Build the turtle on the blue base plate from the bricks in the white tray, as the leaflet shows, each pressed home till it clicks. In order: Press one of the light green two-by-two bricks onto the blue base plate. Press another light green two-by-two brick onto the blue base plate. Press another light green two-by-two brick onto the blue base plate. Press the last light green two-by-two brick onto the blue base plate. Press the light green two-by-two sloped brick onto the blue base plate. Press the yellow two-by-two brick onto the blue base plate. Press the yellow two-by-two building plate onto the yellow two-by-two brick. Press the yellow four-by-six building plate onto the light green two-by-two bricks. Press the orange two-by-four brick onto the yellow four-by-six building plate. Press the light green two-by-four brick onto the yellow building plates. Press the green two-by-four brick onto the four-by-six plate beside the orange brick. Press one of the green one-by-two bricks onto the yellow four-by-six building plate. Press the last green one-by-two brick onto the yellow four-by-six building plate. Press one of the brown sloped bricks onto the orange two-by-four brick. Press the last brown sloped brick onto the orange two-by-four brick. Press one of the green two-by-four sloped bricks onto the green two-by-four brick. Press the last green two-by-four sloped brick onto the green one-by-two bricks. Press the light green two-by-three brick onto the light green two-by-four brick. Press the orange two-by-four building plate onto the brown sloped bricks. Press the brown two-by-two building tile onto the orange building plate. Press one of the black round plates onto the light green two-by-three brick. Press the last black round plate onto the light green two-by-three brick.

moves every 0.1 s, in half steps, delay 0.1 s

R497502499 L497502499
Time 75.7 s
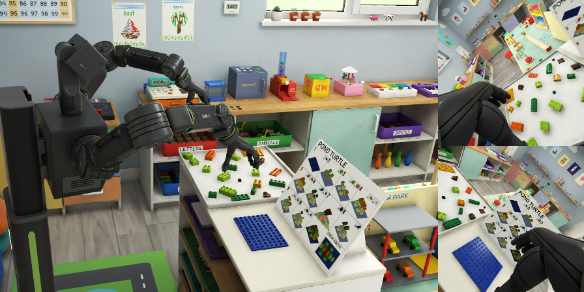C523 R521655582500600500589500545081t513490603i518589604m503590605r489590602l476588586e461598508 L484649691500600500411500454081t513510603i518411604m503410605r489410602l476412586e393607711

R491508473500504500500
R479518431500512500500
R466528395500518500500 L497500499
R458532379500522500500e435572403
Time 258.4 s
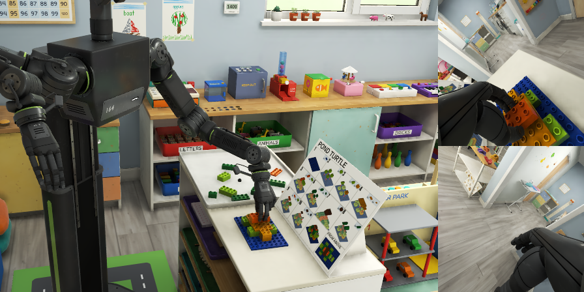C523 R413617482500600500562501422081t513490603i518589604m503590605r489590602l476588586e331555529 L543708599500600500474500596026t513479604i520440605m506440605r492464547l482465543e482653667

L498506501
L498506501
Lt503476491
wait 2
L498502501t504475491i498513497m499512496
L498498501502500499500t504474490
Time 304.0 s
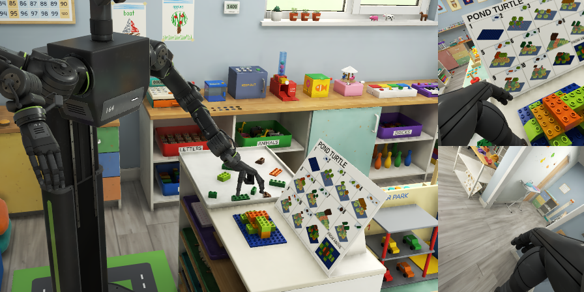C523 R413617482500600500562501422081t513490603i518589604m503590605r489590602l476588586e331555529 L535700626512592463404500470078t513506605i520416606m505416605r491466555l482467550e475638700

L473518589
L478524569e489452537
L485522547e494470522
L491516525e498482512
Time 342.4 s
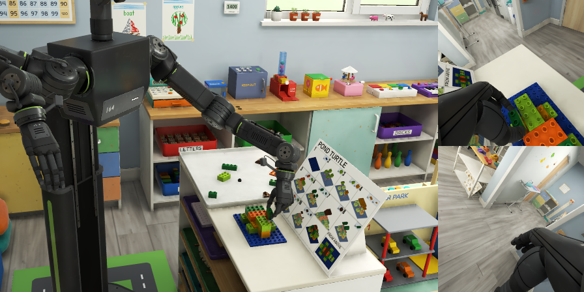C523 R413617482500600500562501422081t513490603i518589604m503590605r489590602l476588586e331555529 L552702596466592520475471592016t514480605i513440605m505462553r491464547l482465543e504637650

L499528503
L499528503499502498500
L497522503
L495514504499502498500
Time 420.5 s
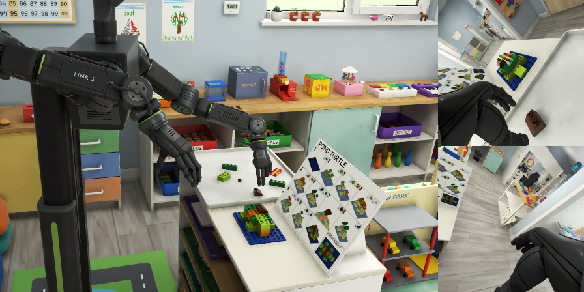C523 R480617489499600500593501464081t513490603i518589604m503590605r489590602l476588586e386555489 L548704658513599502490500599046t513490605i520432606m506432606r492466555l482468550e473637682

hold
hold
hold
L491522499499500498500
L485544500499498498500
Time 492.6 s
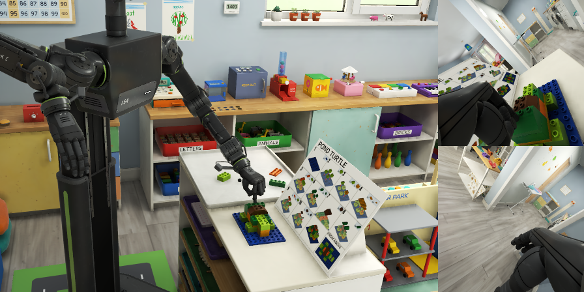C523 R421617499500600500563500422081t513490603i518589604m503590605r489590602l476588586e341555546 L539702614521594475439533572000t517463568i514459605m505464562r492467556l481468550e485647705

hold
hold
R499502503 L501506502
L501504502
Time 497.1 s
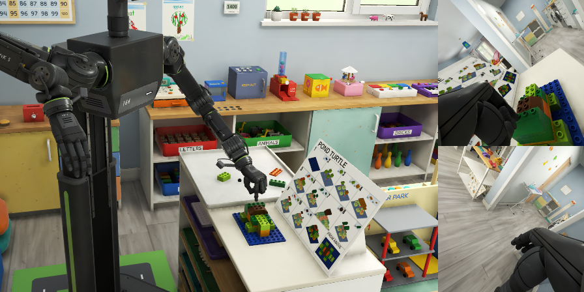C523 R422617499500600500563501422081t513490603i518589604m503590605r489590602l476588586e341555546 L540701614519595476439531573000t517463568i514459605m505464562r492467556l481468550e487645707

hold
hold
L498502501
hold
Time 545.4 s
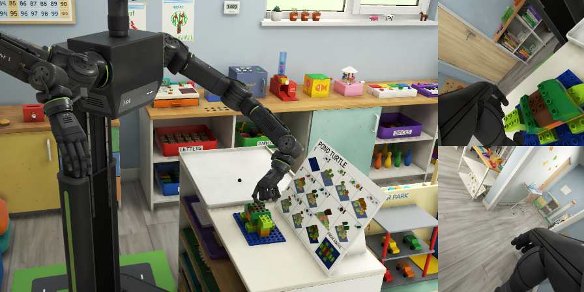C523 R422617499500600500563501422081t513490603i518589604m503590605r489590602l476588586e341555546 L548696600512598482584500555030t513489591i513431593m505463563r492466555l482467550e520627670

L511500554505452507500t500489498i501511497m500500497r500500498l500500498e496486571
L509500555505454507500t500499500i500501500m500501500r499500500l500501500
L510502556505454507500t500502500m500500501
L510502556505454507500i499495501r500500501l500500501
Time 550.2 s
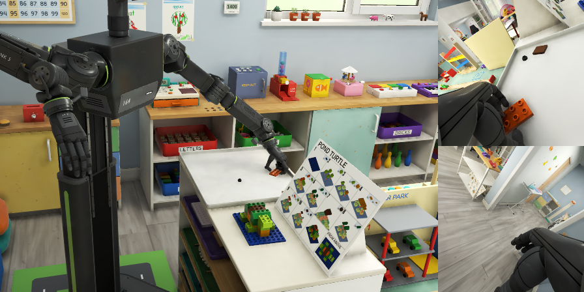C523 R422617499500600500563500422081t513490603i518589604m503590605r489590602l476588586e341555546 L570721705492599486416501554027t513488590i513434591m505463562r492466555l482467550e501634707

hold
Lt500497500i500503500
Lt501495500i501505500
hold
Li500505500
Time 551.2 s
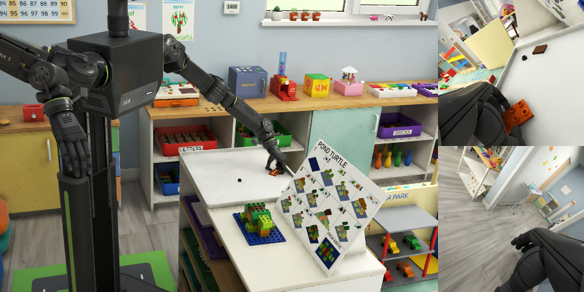C523 R422617499500600500563500422081t513490603i518589604m503590605r489590602l476588586e341555546 L570722705492599486416501554018t514483590i514441592m505463562r492466555l482467550e501634707

Lt503476491i505522487
Lm500500497l501500498
Lt503475489i505523486m500500497r500500498l501499498
Lt503477490i505522488r500500498
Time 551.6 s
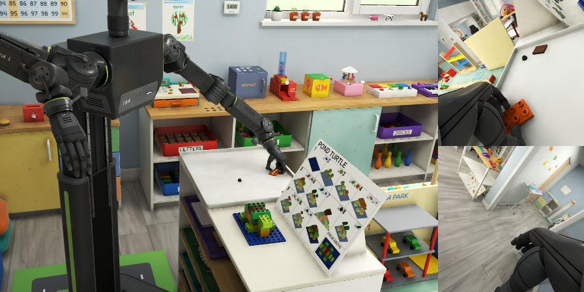C523 R422617499500600500563500422081t513490603i518589604m503590605r489590602l476588586e341555546 L570722705492599486416501554017t514482591i514443591m505463560r492466553l482467548e501634707

L500502500t502478490i504521488m500500497r500500498l500500498
L500498500t502479491i504521489r500500498l500500498
L500490500t501481492i504519490m500500498r500500498
L501482502t501483493i502518491m500500498r500500498l500500498
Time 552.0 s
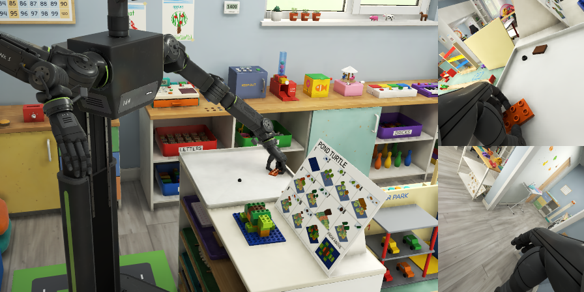C523 R422617499500600500563501422081t513490603i518589604m503590605r489590602l476588586e341555546 L570721705492599486416501554016t515481591i516442592m505463556r492466550l482466546e500634708

L501476502t501485493i503516492m500500498r500499498
L500474500t501486494i503515493l500499499
L498470501t500487495i502514494m500499498l500499499
L498468501t500488495i501513494m500499499r499499499
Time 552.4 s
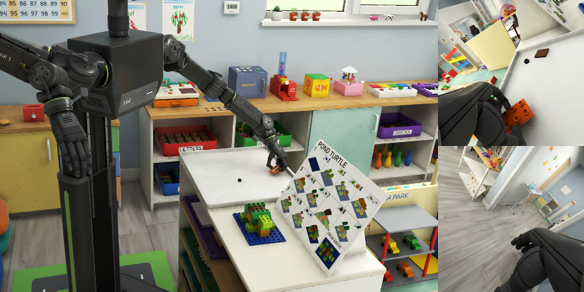C523 R423617499499600500563500422081t513490603i518589604m503590605r489590602l476588586e341555546 L570718706493599487416501554016t515481591i515442592m505463554r492466548l482466544e499631713

L498478501t500489495l500499499
L500488500
Li502512495r500499499
hold
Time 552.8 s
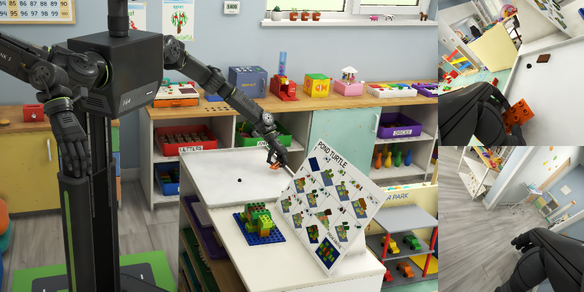C523 R422617499500600500563500422081t513490603i518589604m503590605r489590602l476588586e341555546 L570713706493599487416501554017t515481591i514442592m505462553r491465547l482465543e497627718

hold
L500478500
L500454500
L500434500
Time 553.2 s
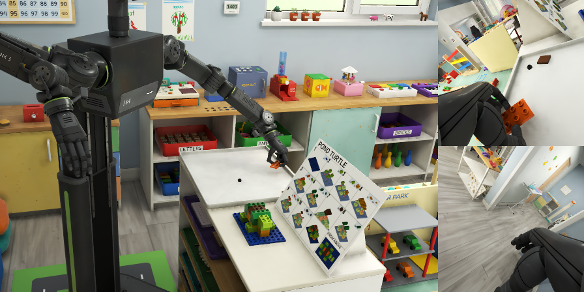C523 R423617499499600500563501422081t513490603i518589604m503590605r489590602l476588586e341555546 L570712705492599486416501554017t515481591i514442592m505462553r492464547l482465543e497626718

L498432501
L498450501
hold
hold
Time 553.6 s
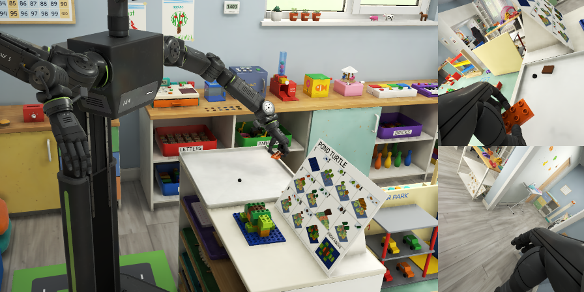C523 R422617499500600500563500422081t513490603i518589604m503590605r489590602l476588586e341555546 L570701706493599487416501554017t515481591i514442592m505462553r492464547l482465543e496616725

hold
hold
B502497500
B506487500
B512474500
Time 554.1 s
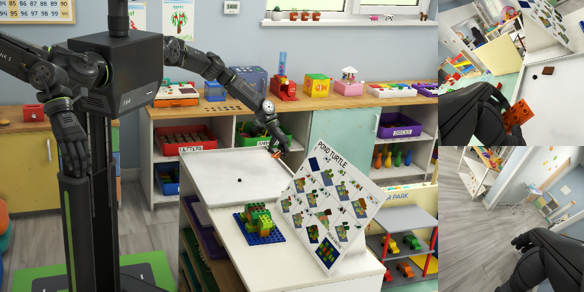C523 R423617499500600500563500422081t513490603i518589604m503590605r489590602l476588586e341555545 L570701705493599486416501554017t515481591i514442592m505462553r492464547l482465543e496616725

L498498490 B519462500
B524453500
B526448501
B526447501
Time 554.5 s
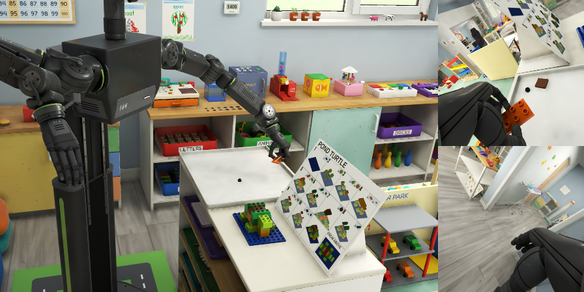C523 R422617483500600500563500422081t513490603i518589604m503590605r489590602l476588586e340555529 L569701689493599486416501554017t515481591i514442592m505462553r492464547l482465543e495615709

B524450500
B521457500
B516467500
B510480500
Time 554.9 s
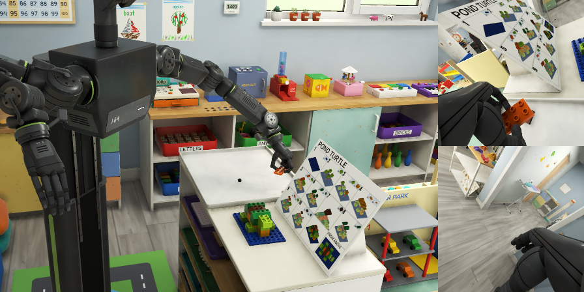C523 R421618458499600501563501422081t513490603i518589604m503590605r489590602l476588586e340555506 L568701665493599487416501554017t515481591i514442592m505462553r492464547l482465543e494616686

hold
hold
hold
R499502503
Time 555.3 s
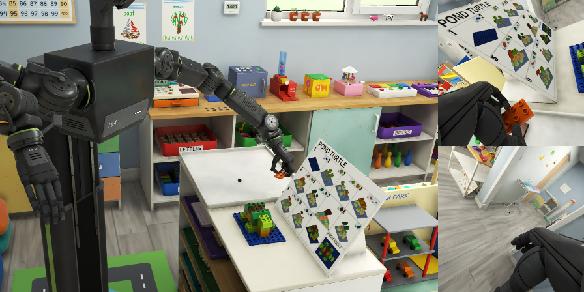C523 R421618452500600501563501422081t513490603i518589604m503590605r489590602l476588586e339555501 L568700659493599487416501554017t515481591i514442592m505462553r492464547l482465543e494616680

hold
hold
hold
hold
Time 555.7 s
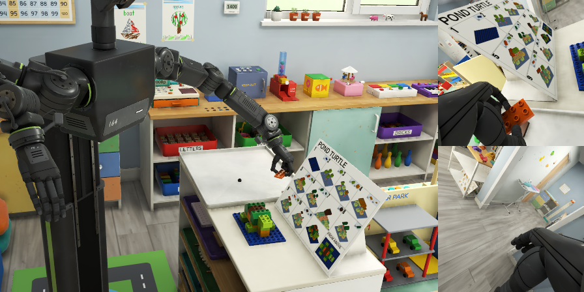C523 R421617454499600500563501422081t513490603i518589604m503590605r489590602l476588586e339555500 L568701660493599486416501554017t515481591i514442592m505462553r492464547l482465543e494616680

hold
L479500502
L457498500500498500500
L428498497500496500500e463448543
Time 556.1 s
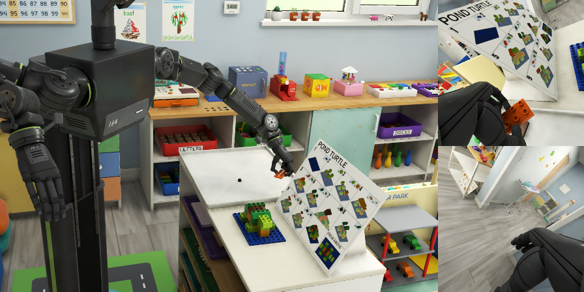C523 R421617454499600500563500422081t513490603i518589604m503590605r489590602l476588586e339555500 L568701660493599486416501554017t515481591i514442592m505462553r492464547l482465543e494615681

L410496496500494500500e458438545
L406496491500492500500
L410498487498492501500
L416502484499492503500
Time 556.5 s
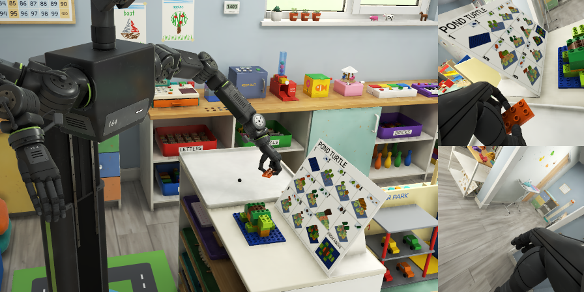C523 R421617454500600500563500422081t513490603i518589604m503590605r489590602l476588586e339555500 L555700660494599486414502551017t515481591i514442592m505462553r492464547l482465543e487606688

L429502484501492502500
L443502487501492502500e463484519
L454502486501492502500e457498517
L461502488498494501500e448512517
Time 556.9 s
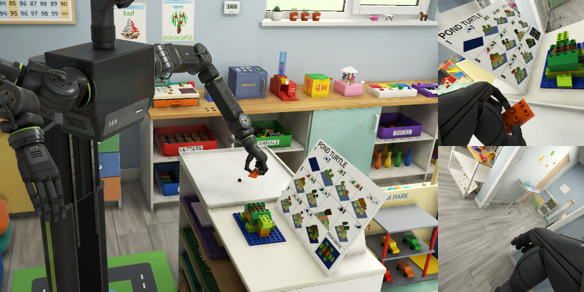C523 R421617454500600500563501422081t513490603i518589604m503590605r489590602l476588586e339555500 L542699657494599486412501547017t515481591i514442592m505462553r492464547l482465543e481601692

L464500486498494501500e446514515
L465502488500494500500e441522513
L464500485500492500500
L452500466500486500500
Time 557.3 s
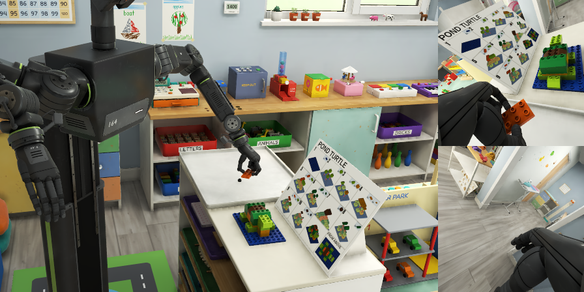C523 R421617454500600500563500422081t513490603i518589604m503590605r489590602l476588586e339555500 L535699655494599485410501544017t515481591i514442592m505462553r492464547l482465543e473603694

L439498440500480500500
L446498414502472499500
L467494392501466497500
L501494379501460497500
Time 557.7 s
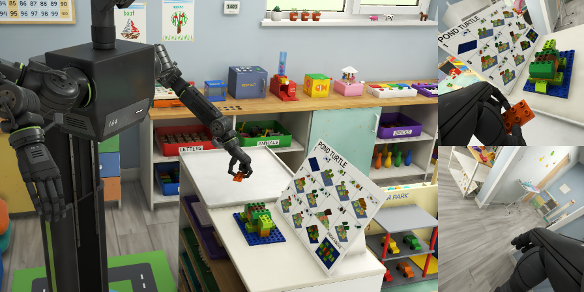C523 R421617454499600500563500422081t513490603i518589604m503590605r489590602l476588586e339555500 L526699646495599485406500535016t515481591i514442592m505462553r492464547l482465543e451619692

L527496375499458498500
L547500377500456500500t499490495
L557502386500456500500
L561504395500456500500
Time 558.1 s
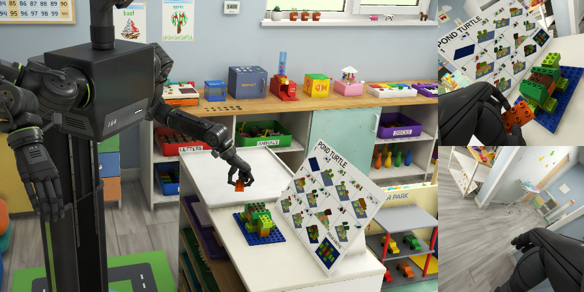C523 R421617454500600500563500422081t513490603i518589604m503590605r489590602l476588586e339555500 L527698629499599484401501514016t515481591i514442592m505462553r492464547l482465543e441645673

L561508406500456500500
L553516423500462500500
L541524442500470500500e536536412
L527524465501480497500e526518453
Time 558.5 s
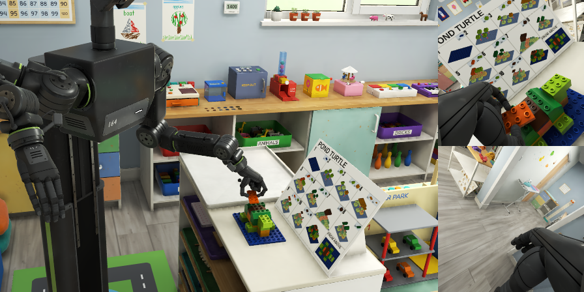C523 R421617454500600500563500422081t513490603i518589604m503590605r489590602l476588586e339555500 L539699610503599484401501486016t514481591i514442592m505462553r492464547l482465543e448660649

L513518484
hold
hold
hold
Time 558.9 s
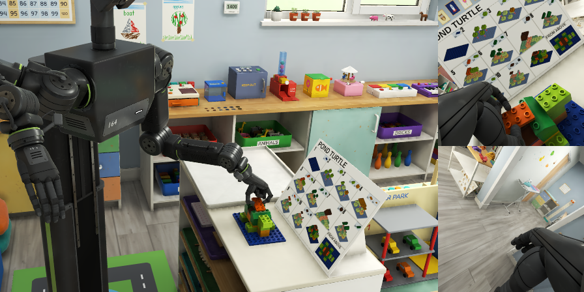C523 R421617453500600500563501422081t513490603i518589604m503590605r489590602l476588586e339555500 L542702605505599485403502477016t514481591i514442592m505462553r492464547l482465543e451662643

hold
L500502500501494502500t500491496i502512495
L502500499501488502500
L502500499501488502500
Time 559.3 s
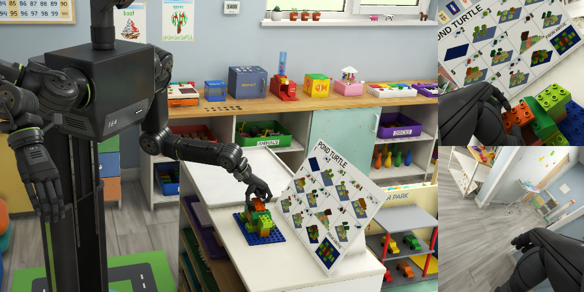C523 R421617453500600500563500422081t513490603i518589604m503590605r489590602l476588586e339555500 L542702605505599485403502476016t514481591i514442592m505462553r492464547l482465543e451662643

hold
hold
hold
hold
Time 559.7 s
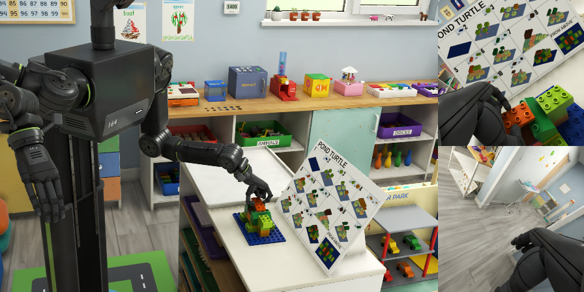C523 R421617453500600500563501422081t513490603i518589604m503590605r489590602l476588586e339555500 L542702605505599486404501471016t514481591i514442593m505462553r492464547l482465543e451663640

hold
L500500500498504501500
L500498500497506499500
L500500500
hold
L500506500
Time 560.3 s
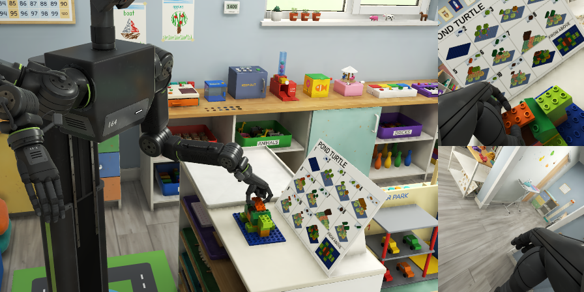C523 R421617453500600500563501422081t513490603i518589604m503590605r489590602l476588586e339555500 L542701604505599485404501474016t514481591i514442593m505462553r492464547l482465543e451663641

L500508500
L500510500
L501512502
L501512502
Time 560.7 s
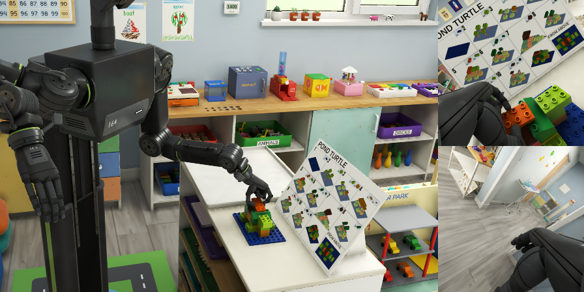C523 R421617453500600500563501422081t513490603i518589604m503590605r489590602l476588586e339555500 L542702604505599485404501474016t514481591i514442593m505462553r492464547l482465543e451663641

L501512502
L501512502
L500512500
hold
